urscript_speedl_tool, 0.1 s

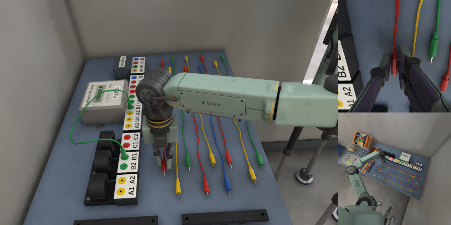R -47 577 432, 0 100 -3, 100 0 3, 12. Base. Camera 617, -4 68 73, 100 6 0

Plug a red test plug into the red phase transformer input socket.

speedl(in_tool([-0.010, 0.002, -0.093, -0.04, 1.06, 0.10]), a=5)
rq_move(255)
set_base([0.000, 0.000, 0.00])
